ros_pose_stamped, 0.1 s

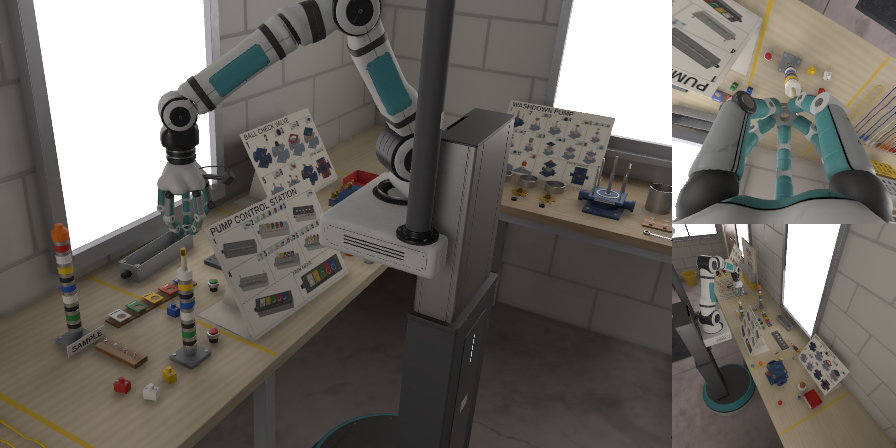R 389 392 1118, -1 -1 -100, 52 85 -1, 24, tips 0 -20 146, 20 -6 146, 11 17 146, -11 16 146, -18 -6 146. Base. Camera -506 1332 1744, 44 -79 -43, -86 -51 4
pose: {position: {x: 0.3887, y: 0.3915, z: 1.1184}, orientation: {x: -0.270, y: -0.963, z: 0.006, w: 0.001}}
gripper: {position: 0.0244}
thumb: {thumb_x: 0.0000, thumb_y: -0.0203, thumb_z: 0.1460}
index: {index_x: 0.0199, index_y: -0.0063, index_z: 0.1462}
middle: {middle_x: 0.0115, middle_y: 0.0174, middle_z: 0.1458}
ring: {ring_x: -0.0112, ring_y: 0.0159, ring_z: 0.1457}
little: {little_x: -0.0183, little_y: -0.0061, little_z: 0.1460}
base: {forward: 0.0000, left: 0.0000, turn_left: 0.000}

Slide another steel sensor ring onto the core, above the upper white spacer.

pose: {position: {x: 0.3902, y: 0.4102, z: 1.1192}, orientation: {x: -0.270, y: -0.963, z: 0.002, w: 0.002}}
gripper: {position: 0.0099}
thumb: {thumb_x: 0.0000, thumb_y: -0.0048, thumb_z: 0.1373}
index: {index_x: -0.0040, index_y: 0.0006, index_z: 0.1312}
middle: {middle_x: -0.0004, middle_y: -0.0046, middle_z: 0.1309}
ring: {ring_x: -0.0019, ring_y: -0.0001, ring_z: 0.1356}
little: {little_x: -0.0021, little_y: 0.0021, little_z: 0.1366}
base: {forward: 0.0000, left: 0.0001, turn_left: 0.000}
